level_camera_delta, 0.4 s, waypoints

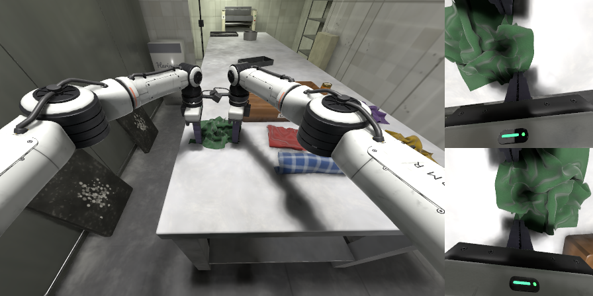R 55 417 477, 0 100 0, 20 0 98, 2. L -99 417 471, 0 100 1, 1 1 -100, 2. Base. Head 0 45. Camera 430, 0 70 71, 100 0 0

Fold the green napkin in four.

R504491498500497499498 L499491498500500500498 B500500500 E499500
